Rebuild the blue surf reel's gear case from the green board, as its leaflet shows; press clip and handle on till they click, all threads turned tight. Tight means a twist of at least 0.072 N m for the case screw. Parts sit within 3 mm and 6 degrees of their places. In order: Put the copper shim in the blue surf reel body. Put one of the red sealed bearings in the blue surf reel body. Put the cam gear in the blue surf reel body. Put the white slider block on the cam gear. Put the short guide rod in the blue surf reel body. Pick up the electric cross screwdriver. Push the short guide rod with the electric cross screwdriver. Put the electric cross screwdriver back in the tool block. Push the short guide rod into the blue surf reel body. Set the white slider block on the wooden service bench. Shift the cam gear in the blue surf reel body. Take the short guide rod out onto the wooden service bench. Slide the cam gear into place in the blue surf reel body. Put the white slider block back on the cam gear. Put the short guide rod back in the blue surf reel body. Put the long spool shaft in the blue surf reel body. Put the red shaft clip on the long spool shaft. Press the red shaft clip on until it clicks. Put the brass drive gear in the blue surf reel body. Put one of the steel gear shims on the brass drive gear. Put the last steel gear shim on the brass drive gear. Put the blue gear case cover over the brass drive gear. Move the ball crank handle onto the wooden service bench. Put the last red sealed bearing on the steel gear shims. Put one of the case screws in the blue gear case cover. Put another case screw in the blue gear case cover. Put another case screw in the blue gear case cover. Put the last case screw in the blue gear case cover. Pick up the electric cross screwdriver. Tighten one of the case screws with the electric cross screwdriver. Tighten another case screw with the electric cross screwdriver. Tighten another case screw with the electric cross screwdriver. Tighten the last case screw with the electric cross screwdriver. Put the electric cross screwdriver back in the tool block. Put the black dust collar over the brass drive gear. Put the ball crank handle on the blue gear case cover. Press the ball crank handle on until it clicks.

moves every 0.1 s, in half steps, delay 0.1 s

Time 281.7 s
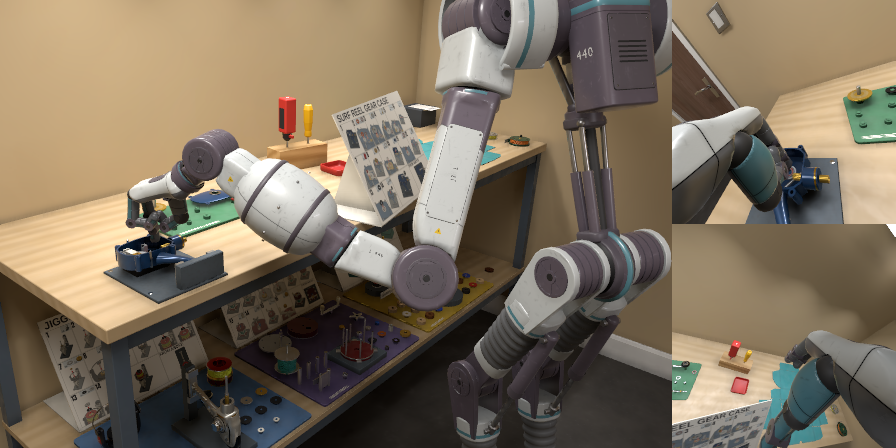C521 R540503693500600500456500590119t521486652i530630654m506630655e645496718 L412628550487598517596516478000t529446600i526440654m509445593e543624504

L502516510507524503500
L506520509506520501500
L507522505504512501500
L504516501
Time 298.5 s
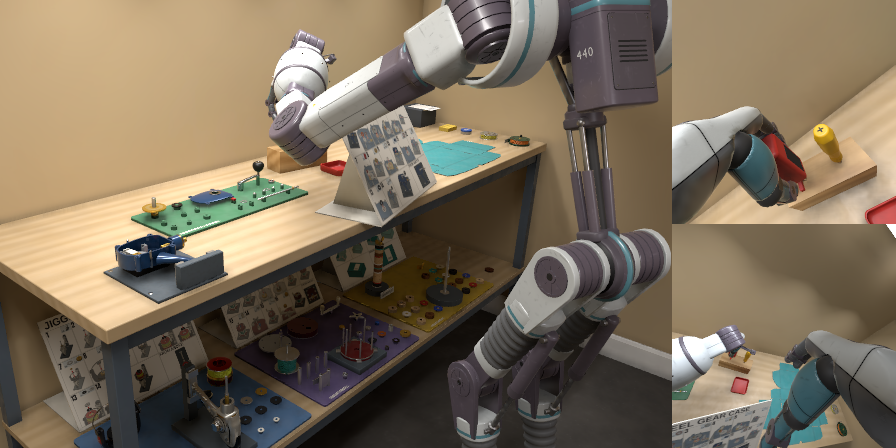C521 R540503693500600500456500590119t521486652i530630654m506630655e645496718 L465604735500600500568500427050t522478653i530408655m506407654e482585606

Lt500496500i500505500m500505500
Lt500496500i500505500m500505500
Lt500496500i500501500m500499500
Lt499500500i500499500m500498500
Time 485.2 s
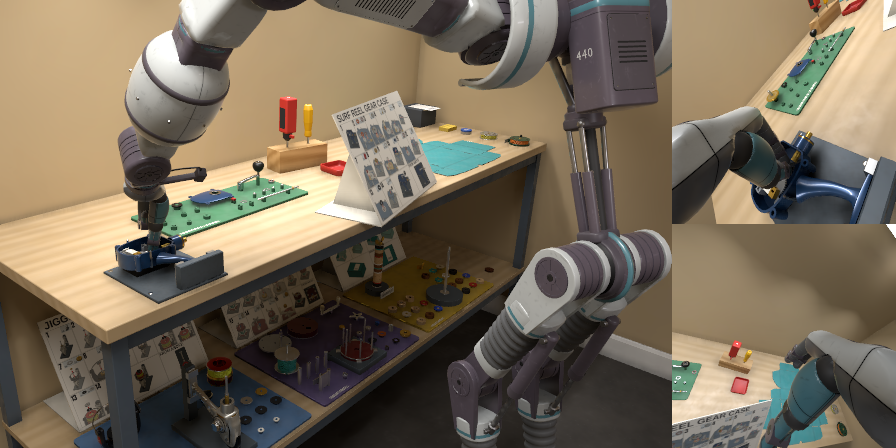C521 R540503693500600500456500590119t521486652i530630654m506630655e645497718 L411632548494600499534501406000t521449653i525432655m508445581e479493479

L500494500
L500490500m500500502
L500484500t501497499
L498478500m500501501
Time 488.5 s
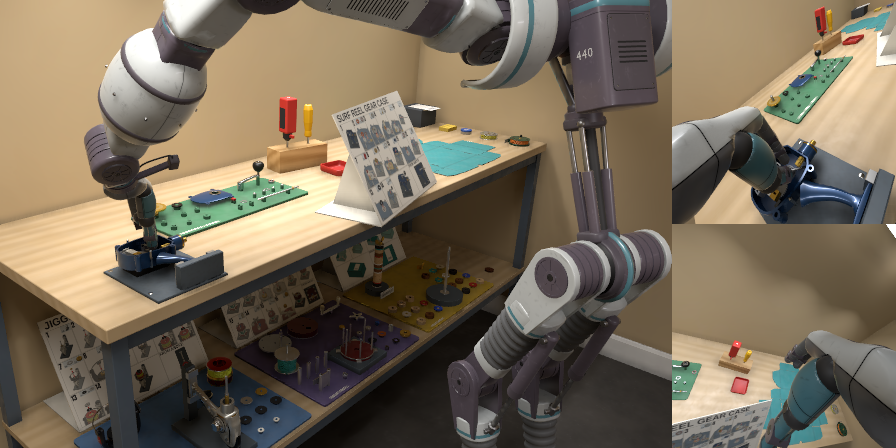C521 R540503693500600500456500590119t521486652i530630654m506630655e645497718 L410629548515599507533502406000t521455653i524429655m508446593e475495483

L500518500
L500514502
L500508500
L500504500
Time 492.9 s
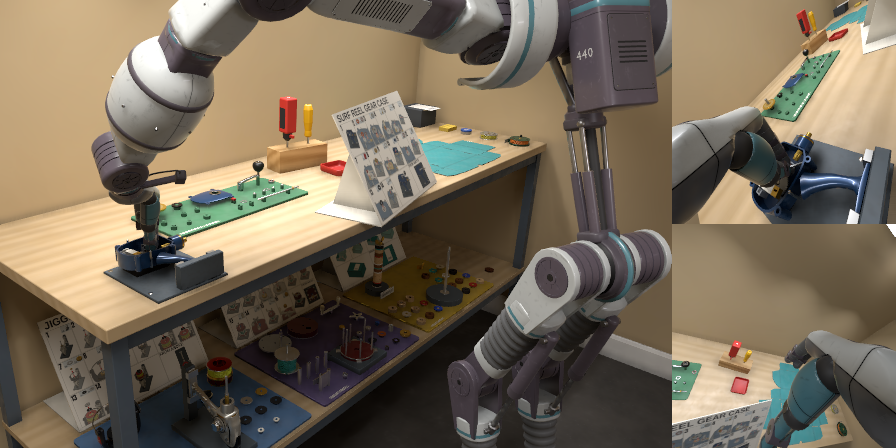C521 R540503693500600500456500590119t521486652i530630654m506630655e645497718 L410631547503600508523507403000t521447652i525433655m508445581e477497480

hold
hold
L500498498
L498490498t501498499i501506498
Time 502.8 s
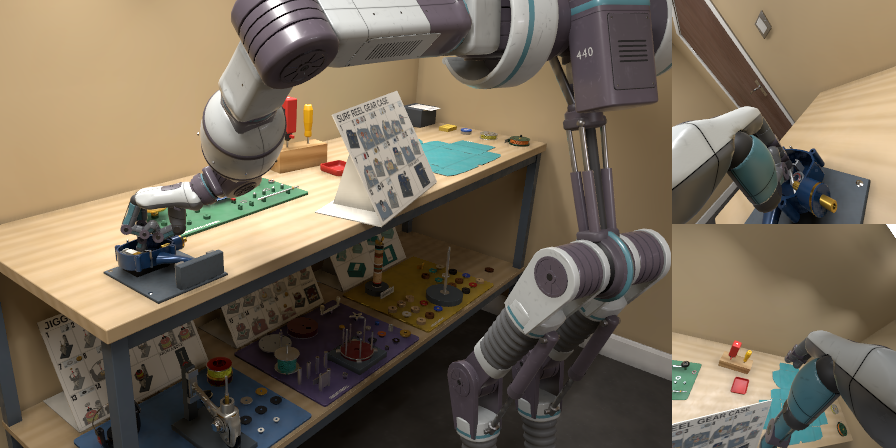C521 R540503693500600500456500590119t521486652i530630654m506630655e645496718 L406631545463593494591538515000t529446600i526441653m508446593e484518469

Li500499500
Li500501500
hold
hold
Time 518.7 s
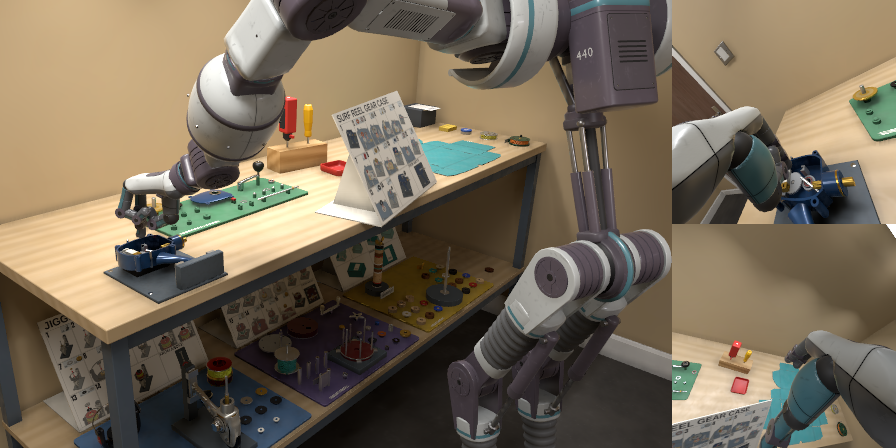C521 R540503693500600500456500590119t521486652i530630654m506630655e645497718 L406624545471595509590530469000t529446600i526440654m508446593e493501463

L496496499496538489500
L496496499496538489500
L496496499496536491500
L496498499494536491500
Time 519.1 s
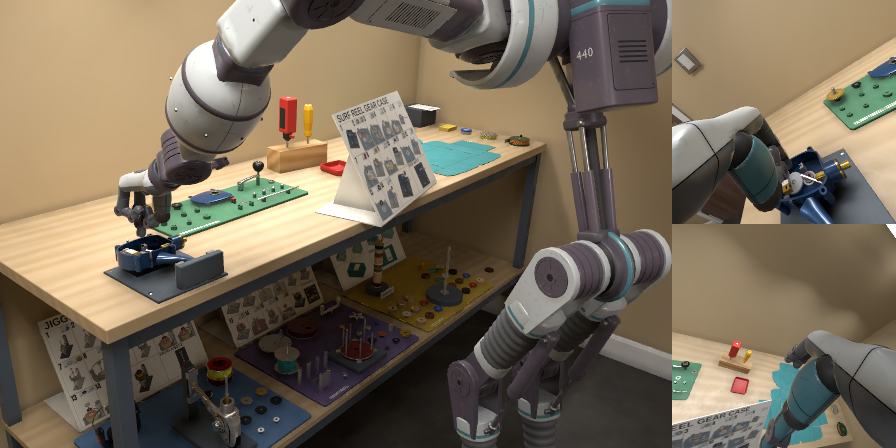C521 R540503693500600500456500590119t521486652i530630654m506630655e645497718 L406623545482598512580522444000t529446600i526440654m508446593e494498463

L496498501495538493500
L494498503495538493500
L494498501495536493500
L496498501495536495500
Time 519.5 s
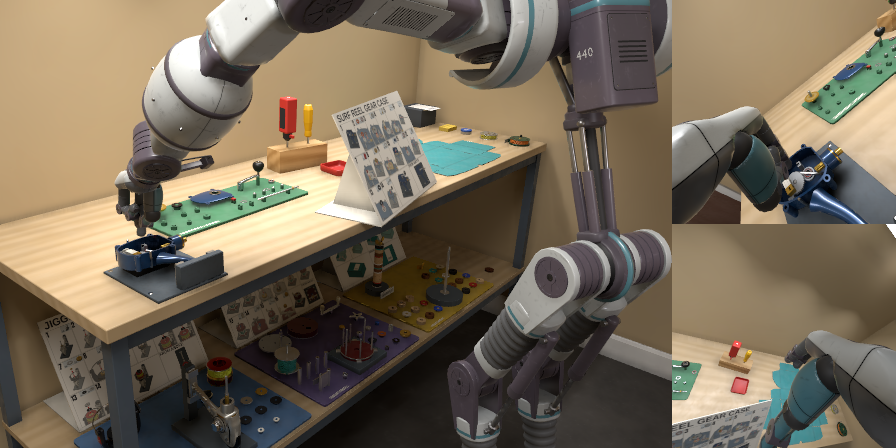C521 R540503693500600500456500590119t521486652i530630654m506630655e645497718 L405623545490599511562515423000t529446600i526440654m508446593e493499464

L498500502495536497500
L498500502495536497500
L496500501495536497500e485524509
L496500501495534497500
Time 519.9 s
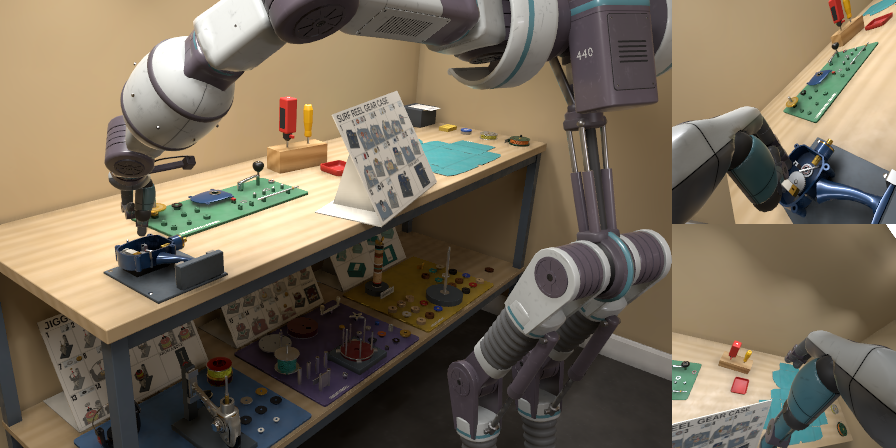C521 R540503693500600500456500590119t521486652i530630654m506630655e645497718 L405623545495599510539511409000t529446600i526440654m508446593e490503465

L498500500497522496500
hold
L500500500500500500500
hold
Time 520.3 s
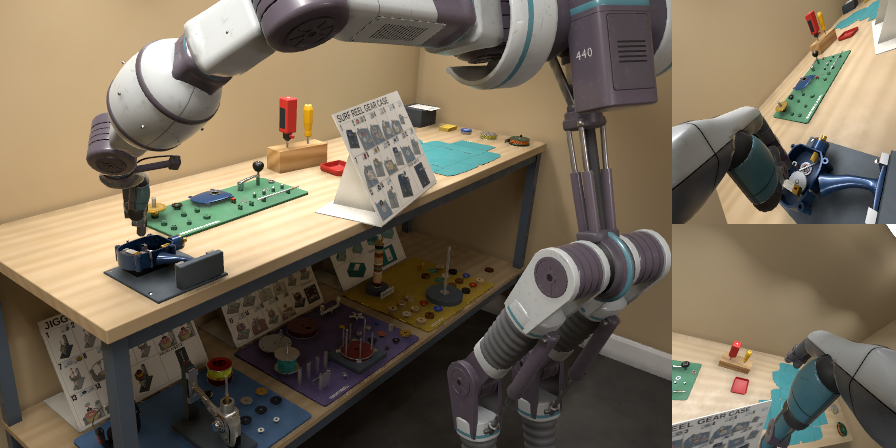C521 R540503693500600500456500590119t521486652i530630654m506630655e645497718 L405623545498600509527509404000t529446600i526440654m508446593e488506467

hold
L500500500498516500500
L498500502498530498500
L496502503498536498500
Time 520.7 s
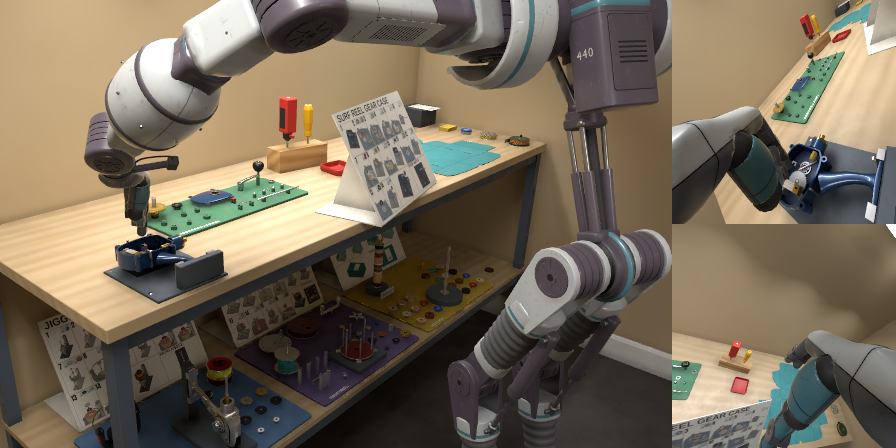C521 R540503693500600500456500590119t521486652i530630654m506630655e645497718 L405622545498600508519508402000t529446600i526440654m508446593e487507467

L496502503498538498500e476522521
L498502502498538498500
L499500504498536500500
L498502502498536500500
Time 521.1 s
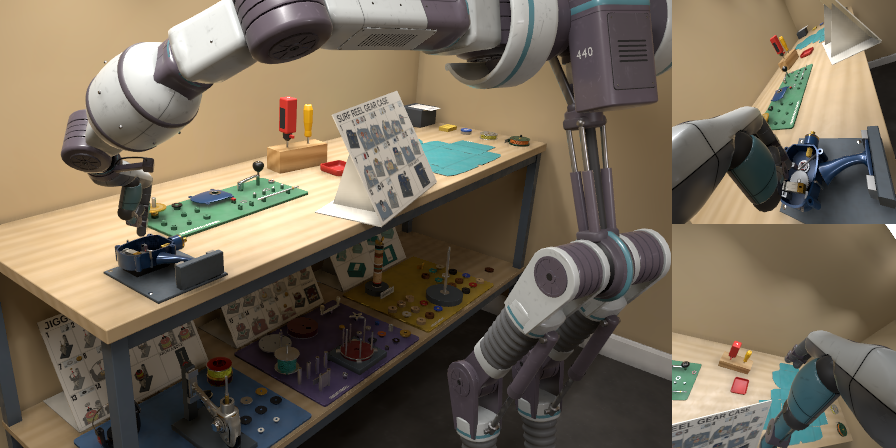C521 R540503693500600500456500590119t521486652i530630654m506630655e645496718 L404623546500600507492507401000t529446600i526440654m508446593e482511471

L498502502500536498500
L498502502500536498500e473520530
L498502502500538498500
L498502502502538498500
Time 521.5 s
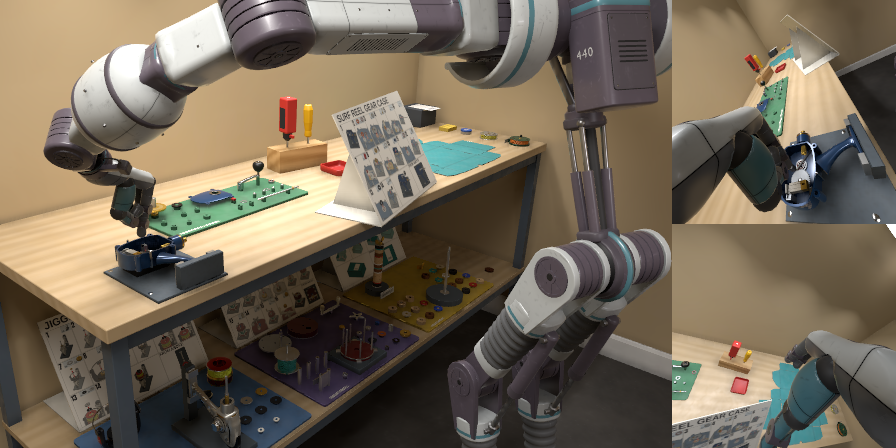C521 R540503693500600500456500590119t521486652i530630654m506630655e645496718 L404623546502600507465507407000t529446600i526440654m508446593e477514477

L498504502502536498500
L498504502502536498500
L498504500502536498500
L498504500501536496500
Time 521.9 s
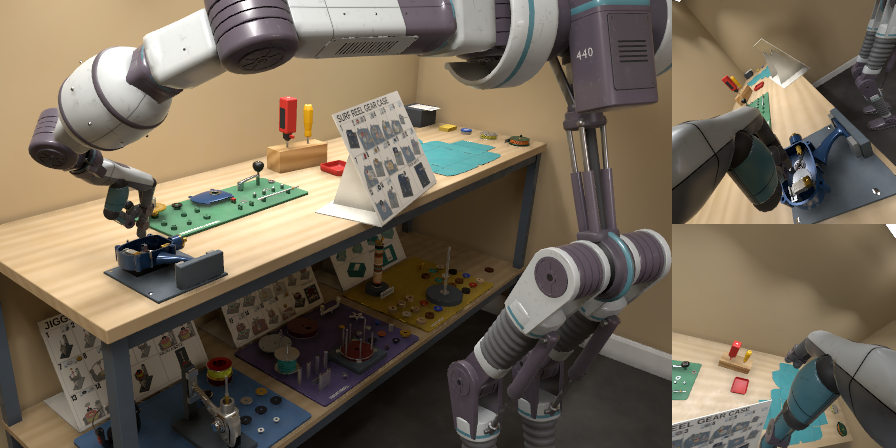C521 R540503693500600500456500590119t521486652i530630654m506630655e645496718 L404623546505599509441510420000t529446600i526440654m508446593e471517485

L498506502503538495500
L498506502503538493500
L498504502503536493500
L496504503503536493500
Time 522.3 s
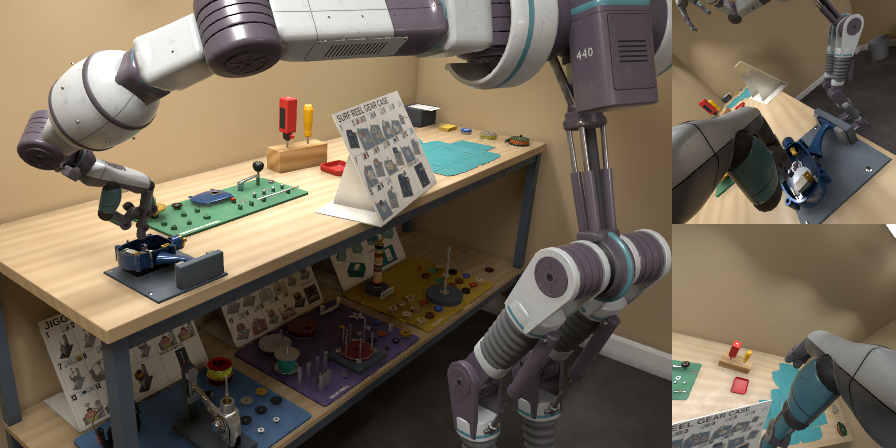C521 R540503693500600500456500590119t521486652i530630654m506630655e645496718 L404624546511599510421515440000t529446600i526440654m508446593e464520495

L496506501502536491500
L498506502502538491500
L497506505502538489500
L497506505502536489500
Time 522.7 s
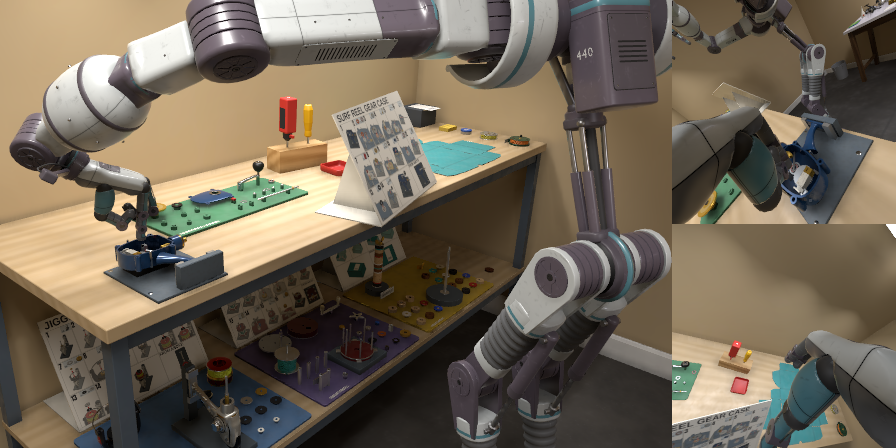C521 R540503693500600500456500590119t521486652i530630654m506630655e645496718 L404625547519598509409521464000t529446600i526440654m508446593e459523506

L496508503500534490500
L498508500498522492500
L500508502
L500506500
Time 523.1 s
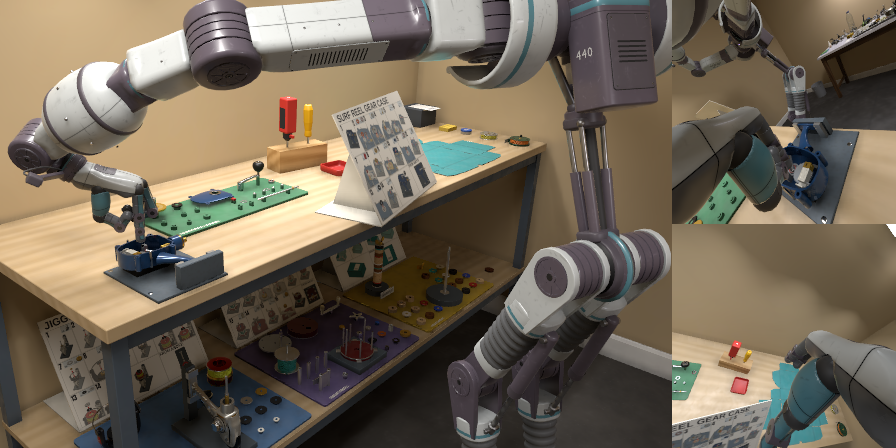C521 R540503693500600500456500590119t521486652i530630654m506630655e645496718 L404627547527596505406528483000t529446600i526440654m508446593e454529518

hold
hold
hold
hold
L494500511
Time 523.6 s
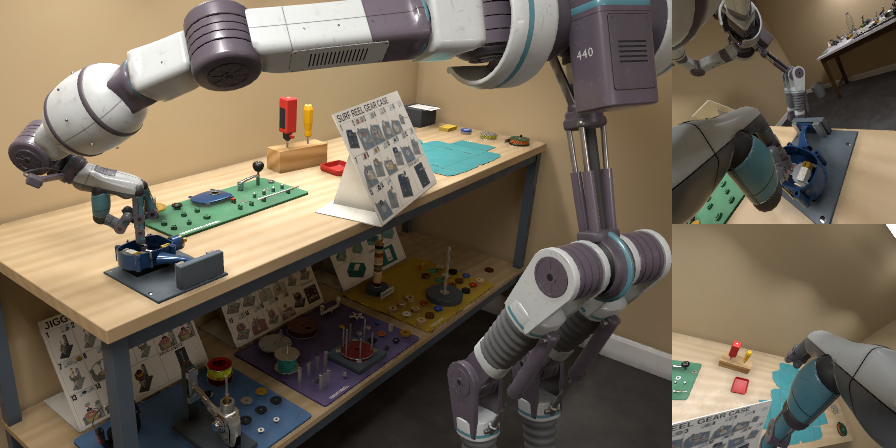C521 R540503693500600500456500590119t521486652i530630654m506630655e645496718 L404627547527596505405528483000t529446600i526440654m508446593e454529519

L490500522
L492500520
L496500509
L498500502500502502500
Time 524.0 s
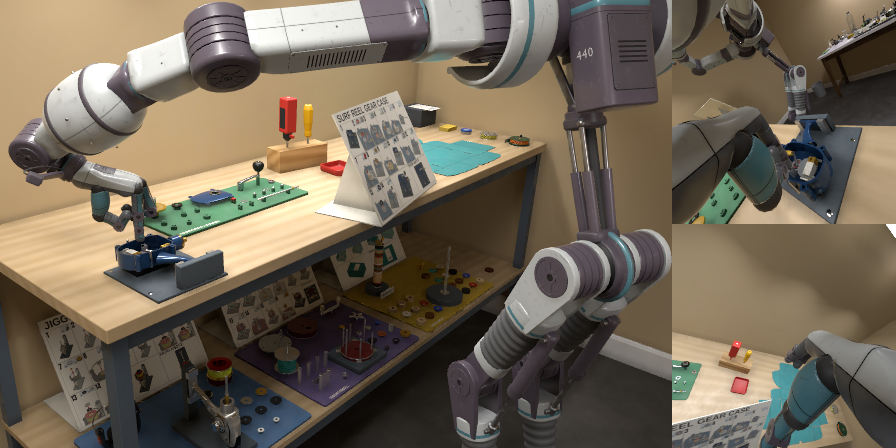C521 R540503693500600500456500590119t521486652i530630654m506630655e645496718 L402627550527596505405528483000t529446600i526440654m508446593e453530522

hold
L502500498500500500500
hold
hold
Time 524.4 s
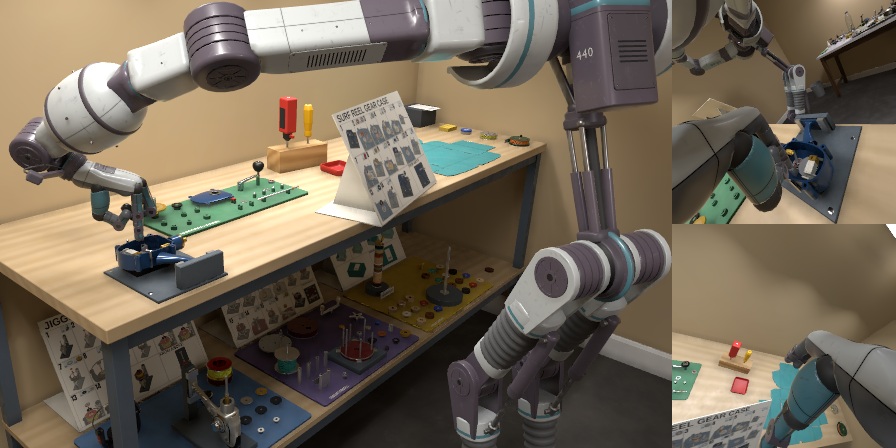C521 R540503693500600500456500590119t521486652i530630654m506630655e645496718 L402627550527596505405527483000t529446600i526440654m508446593e453530522

L498500502
hold
hold
L504502491500492502500
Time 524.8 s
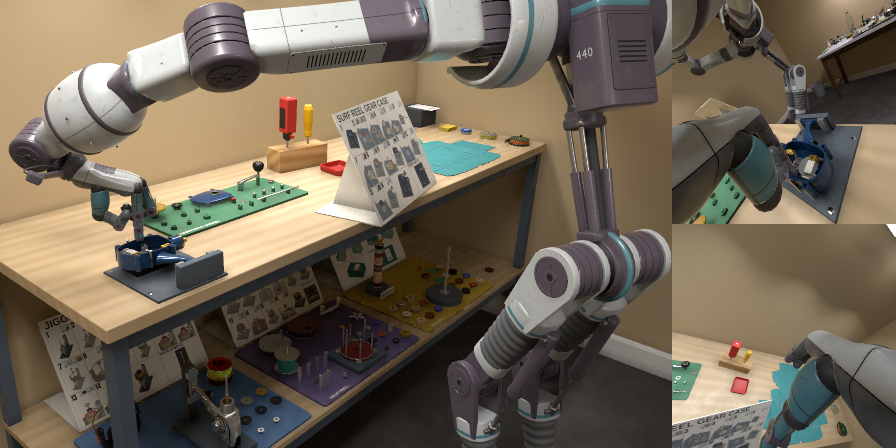C521 R540503693500600500456500590119t521486652i530630654m506630655e645496718 L402627551527596505405527483000t529446600i526440654m508446593e453530522

L507504484498484502500
L505508483498482502500
L504512487500486502500
L503514493
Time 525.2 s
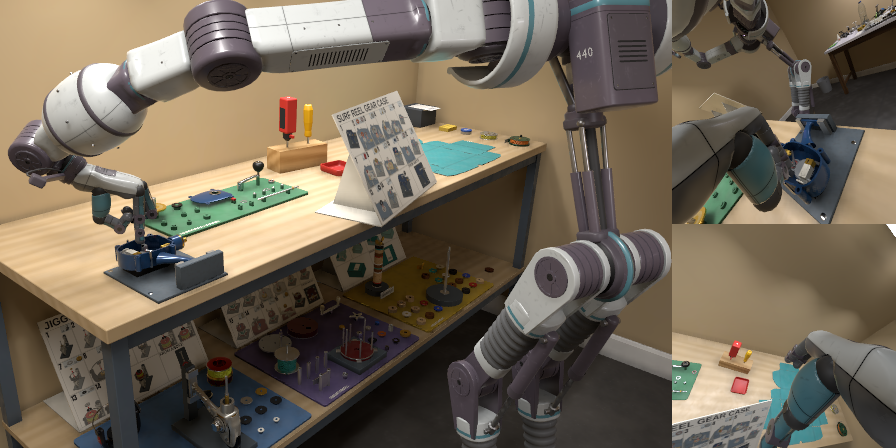C521 R540503693500600500456500590119t521486652i530630654m506630655e645496718 L403628548525597506407526474000t529446600i526440654m508446593e455529518

L502514500500496500500
L500512502
L502508500
L502504500
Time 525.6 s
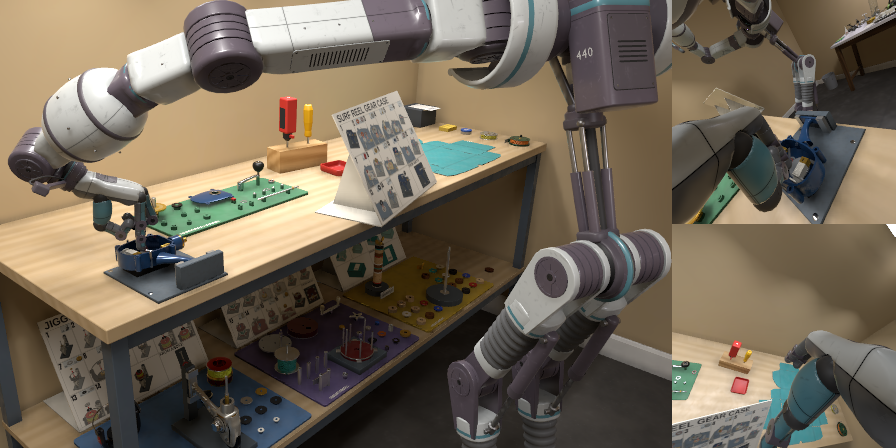C521 R540503693500600500456500590119t521486652i530630654m506630655e645497718 L403631548524597507408526471000t529446600i526440654m508446593e455529517

hold
hold
hold
hold
hold
